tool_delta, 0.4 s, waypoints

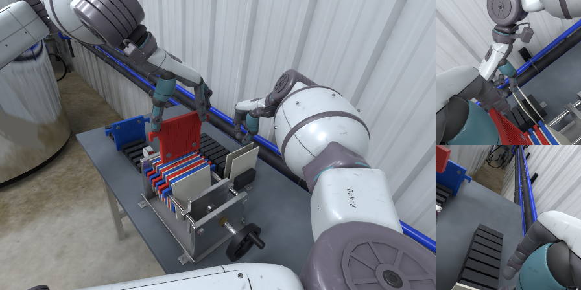R 117 427 631, -5 100 7, -49 -9 87, 2, tips 21 42 153, 24 75 155, 9 54 93. L -63 295 499, 1 100 1, -83 1 -56, 108, tips 22 6 153, 30 -116 157, 6 -129 154. Base. Camera 605, 5 59 80, 100 -9 0

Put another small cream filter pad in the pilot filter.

R500500500500500500501t500500500i500500500m499500500 L581491499501500500485t498492501i501496499m500511501 B500500500
